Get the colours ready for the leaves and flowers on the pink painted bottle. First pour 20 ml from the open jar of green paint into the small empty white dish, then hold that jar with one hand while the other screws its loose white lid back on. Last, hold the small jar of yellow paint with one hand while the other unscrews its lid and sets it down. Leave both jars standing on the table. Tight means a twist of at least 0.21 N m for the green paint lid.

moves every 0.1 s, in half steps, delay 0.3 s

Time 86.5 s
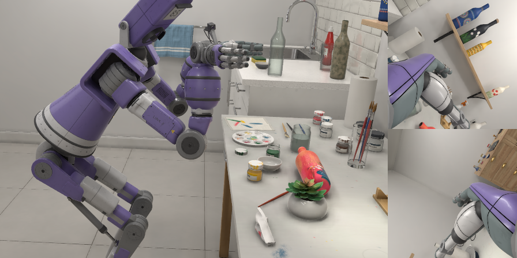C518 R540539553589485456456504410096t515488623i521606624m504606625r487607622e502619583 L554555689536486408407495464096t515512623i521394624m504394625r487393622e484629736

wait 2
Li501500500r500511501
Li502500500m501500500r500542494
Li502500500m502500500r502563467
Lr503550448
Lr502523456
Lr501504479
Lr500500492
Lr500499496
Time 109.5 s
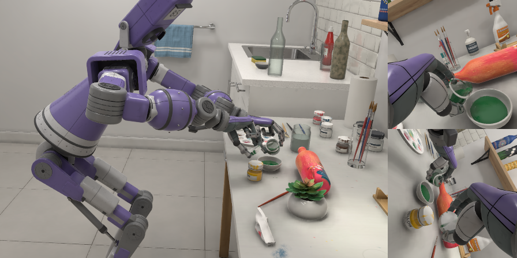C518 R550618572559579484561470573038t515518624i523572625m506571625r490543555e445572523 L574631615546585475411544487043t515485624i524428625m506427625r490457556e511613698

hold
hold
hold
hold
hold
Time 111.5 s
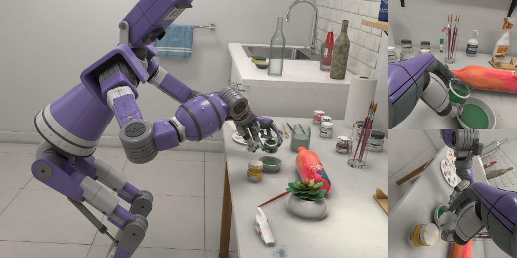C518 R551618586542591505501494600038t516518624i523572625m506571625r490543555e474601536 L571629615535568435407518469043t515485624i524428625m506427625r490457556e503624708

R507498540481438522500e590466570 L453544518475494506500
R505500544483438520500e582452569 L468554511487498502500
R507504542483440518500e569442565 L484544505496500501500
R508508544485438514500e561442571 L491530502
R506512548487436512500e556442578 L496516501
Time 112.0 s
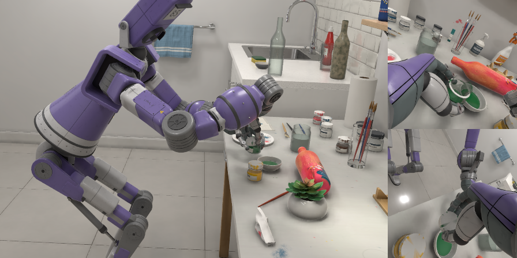C518 R552618597518598508445503583038t515518624i523572625m506571625r490543555e499593553 L557636621535548420408501460043t516485624i524428625m506427625r490457556e488637716

R506516551488434511500e547436582
R505522549490434507500e537438582
R505524549495436504500e531446584
R505528549497438502500e524464585
R504526542497446500500e517478572
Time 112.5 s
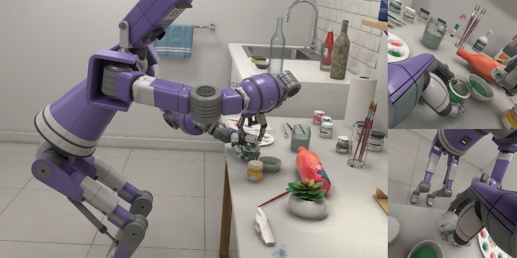C518 R554621610502600502407501537038t515518624i523572625m506571625r490543555e514577575 L555642621535547419408500460043t516485624i524428625m506427625r490457556e485638716

R502518526499466498500e510490543
hold
hold
hold
Lt500479496
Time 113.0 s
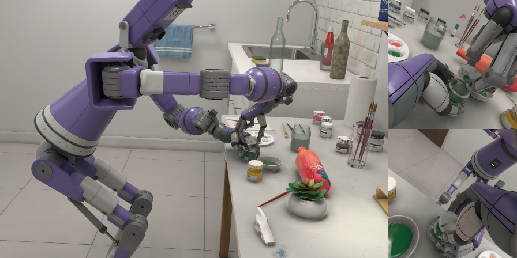C518 R554626620500600500400500493038t515518624i523572625m506571625r490543555e518571589 L555642621535547419408500460043t516485624i524428625m506427625r490457556e485638716

R500500500
hold
hold
hold
hold
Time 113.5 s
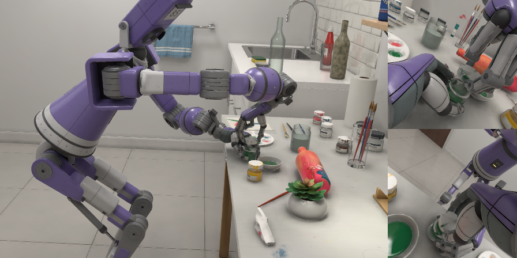C518 R554626620501600500400501493038t515518624i523572625m506571625r490543555e518571589 L555642621535547419408500460043t515485624i524428625m506427625r490457556e485638717

hold
hold
R500508500 Lt501474495i499513497m500513496
R500518500t505540486 Lt503461489i498519495m500519494r500500501
R501520502 Lt504457486i498522494m500521492
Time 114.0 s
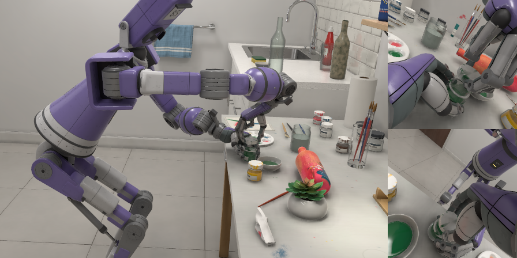C518 R554626620501600500400501493038t515518624i523572625m506571625r490543555e518571589 L555642621535547419408500460043t515485624i524428625m506427625r490457556e485638716

R501516502 Lm499521492
R498514501 Lt504456485m499522492r500500499
R498512501 Lt504455485i497523494
R500508500
R500502500501502502500 Lt504454484i497524493m498524491
